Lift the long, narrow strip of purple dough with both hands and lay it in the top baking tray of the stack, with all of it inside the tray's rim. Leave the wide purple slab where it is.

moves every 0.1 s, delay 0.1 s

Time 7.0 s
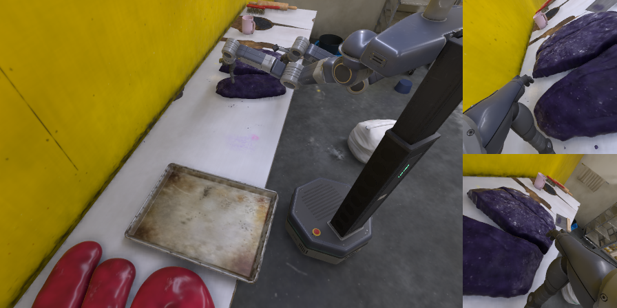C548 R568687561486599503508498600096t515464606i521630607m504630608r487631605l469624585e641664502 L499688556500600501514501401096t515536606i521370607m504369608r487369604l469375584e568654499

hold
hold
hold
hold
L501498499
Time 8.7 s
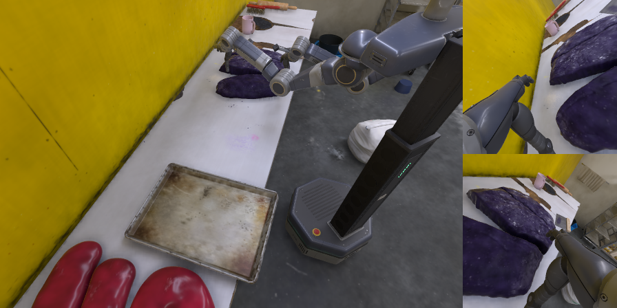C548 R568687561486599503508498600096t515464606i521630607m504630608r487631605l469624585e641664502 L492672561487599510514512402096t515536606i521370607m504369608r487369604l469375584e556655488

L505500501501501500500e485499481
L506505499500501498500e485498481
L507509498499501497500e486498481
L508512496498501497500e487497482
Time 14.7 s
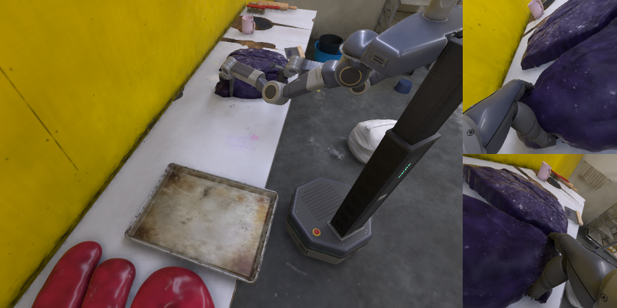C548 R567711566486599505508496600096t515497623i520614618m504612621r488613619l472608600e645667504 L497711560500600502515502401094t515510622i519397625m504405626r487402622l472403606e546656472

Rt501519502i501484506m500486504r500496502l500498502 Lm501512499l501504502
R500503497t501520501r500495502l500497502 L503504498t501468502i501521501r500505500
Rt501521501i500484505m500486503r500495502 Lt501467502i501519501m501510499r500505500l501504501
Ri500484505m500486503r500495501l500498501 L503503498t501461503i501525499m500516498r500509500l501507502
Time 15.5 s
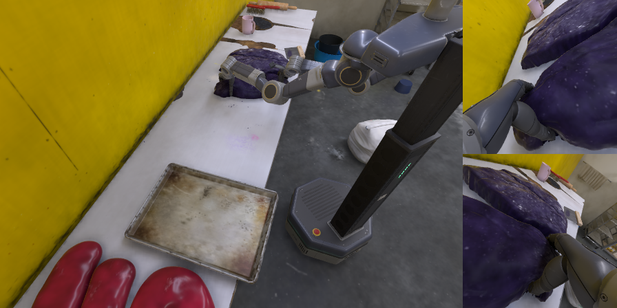C548 R567711566486599505509496600091t514502625i520609621m504607624r487607621l472604603e645667504 L497710559500600501515501401074t515504625i519412626m504417625r487414622l472412609e546656472

R500504497t502529501i501475506m500480500r501489500l500493503 L504503500m501510498r500506500
Rt502529500i501477505l500496502 Lt501462499i501519498m501510498
Rt502530499i501477504m500484500r500493500l500497501
Lt501463498i501519498m500510498r500505499
Lt501463497m500510497
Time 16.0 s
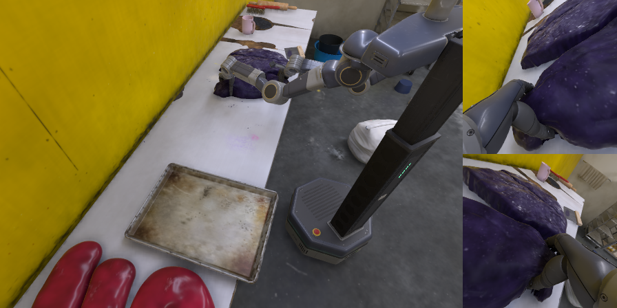C548 R567710566486599505509496600078t514506627i519602625m503597625r487597621l472594607e644667504 L497710559500600500515500401067t515500626i519416625m504420625r487416622l472413609e546656472

Li501518498m500510498
R499505497t502528498 Lt502464497i501518498m500510498r500505499
R499504497i501480503m501487500 L503501500t502464496i501519498m500511498
R500501497r501496500 L503498500
R500499497i501479502l500499501 L504496501i501519498m501511498r500505500l501502500
R499496497 L504493501t502466495i501519497m501511497
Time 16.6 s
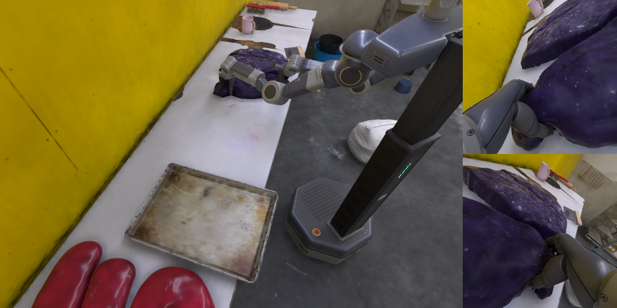C548 R567710566486599505509497600072t514510627i519600626m504594625r487595621l472594607e645667504 L497710559500600500515500401059t515494625i519418625m503423625r487418621l472414609e545656471

R499493497t503526497m501488499 L504490500i501519497m501511497
R499491497r500497500 L505487500t502466494i501520497m500512497r500505499l500503501
R499487496i501482501l500499500 L505484500t502466494i501520497m500513497
R499484496t503525496i501482501m500489499r500497501l500498501 L504481499t502466493i501520497m500513497
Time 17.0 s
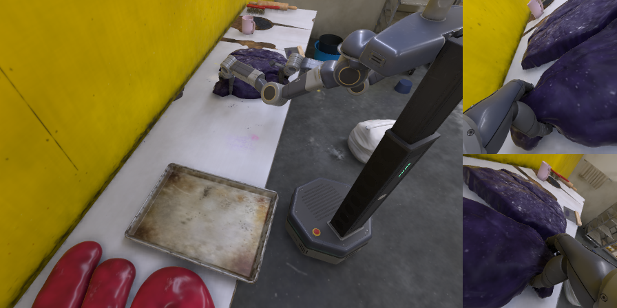C548 R567709565487599503509498600067t514512627i519596626m504592625r488593621l472593608e644667504 L497709559500600500515500401053t515491625i520421625m504425625r487420622l472414609e545657470

R499482497m500489499r500497501 L504480499t502466492i501521496m501514496r500505500l501501500e495494498
R499480497i501483501m500489499r500497500 L505478499t502465492i500521496m501514496e494493498
R498478496t503525495i501482500m501488498r500496500l500498501 L505476499t502465491i500522495m501515496
R497476495 L505474498t503465491i500523495m500516496r500505499
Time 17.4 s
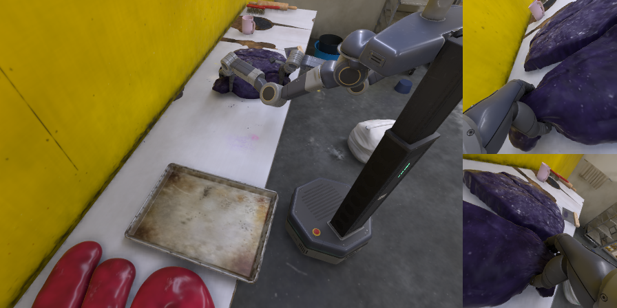C548 R567704565487599503509498600062t514514626i519593626m503590626r488591622l472591609e644666503 L497704558499600500515500401047t515488625i520424625m504428625r487422622l472415609e544656468

R497473494t503525495i501482500m501488499r500496500l500498500 L506472496t503465491m500516496l500502500
R497471493t503526494i501481499m500487499r500494500l500496500 L507466495t503465491i501523495m501516496r500505499
R497468491t504531491i501476497m500481498r500491500l500493500 L507464494t503464490i501523495m501516495
R497469491t504531490i501476496m500481497r500488500l500490500 L506468494m501516495r500504500l500502500
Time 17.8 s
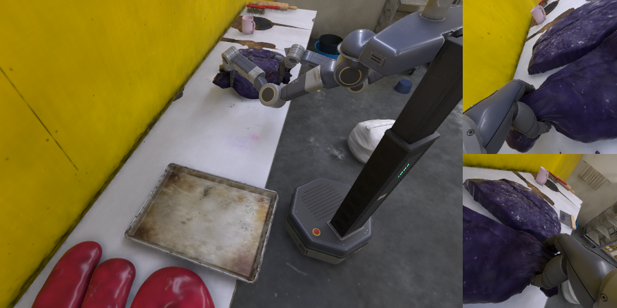C548 R566696563488599503509498600057t514516626i519589626m504587625r488588621l473588609e642664503 L499696557499600500515501401041t515486624i520427625m504431626r487425621l473416609e543656466

R499474494t503531490i501476496m501481497r500489500l500491500 L505479495t503463490i500523494m501516495
R501484497t503533490i501477497m501482497r500490500l499492500 Lt503463489i499523494m501516495r500503500
Rt503534490i501478497m501483497r500491500l499493500 Lt503462489m501516495r500504500l499502500
Rt503535489i500479496m500483497r500491500l499494500 Li499522493m500516494
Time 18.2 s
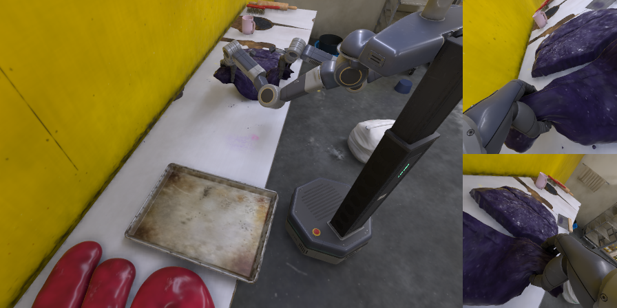C548 R565689561487599503508498600047t515517625i520580626m504578625r487578621l473578609e640662502 L500689556499600501515501401038t516485625i521431626m504434626r488428621l473418609e542655464

Rt503537488i500479495m500484496r501495499l500494500 L502492499t503461488i500523493m500516494r500504500
Ri500479495m500484496r501495499l500495500 Lm500516494r500504499l500502500
R503494498t503537488i501479495r501495499l500495500 Lr500504499
R504493497m501484496 L503494498500500498500i499522493m501515494l500502500
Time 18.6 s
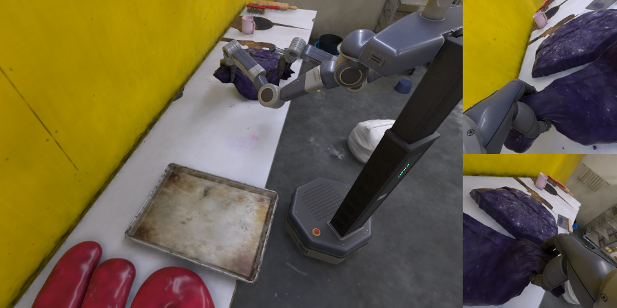C548 R565689561487599503508498600041t516519624i520577625m504574626r488574621l473573609e640662502 L500689556499600501515501401034t516484624i521433626m503437626r487431621l473419609e542655464

Rt503537488i500479495l500495500 Lt503461488m502515494l500502500
Rm500485496r500496499 Li500522493m502515494r500503500l500502500
Rt503538487m500485496l500496500 Ll500502500
Ri500480495m500485496r500496499l500496500 Li500522493m501515494r500503500l499502500
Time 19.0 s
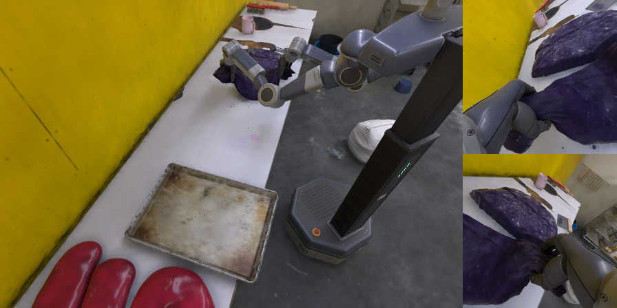C548 R565688561487599503508498600038t516519625i520574625m504571626r488571621l473570609e640662502 L500689556500600501515501401032t516483624i520434626m504438627r487433621l473421609e542655465

R502494499i500480495m501485496 L503492498t503461488m500515494r500503499l499502500
R502487499i500480495l500496500e498489500 L503485498m500515494r500503499l500503500e498488502
R503479499t503538487i500480495m501485496r500497500e498481500 L503477499t503461487i500522492m500515493r500503499e498479502
R503472498m500485495e498476501 L503470499t502461487i500523492m501516494l500503500e498475503
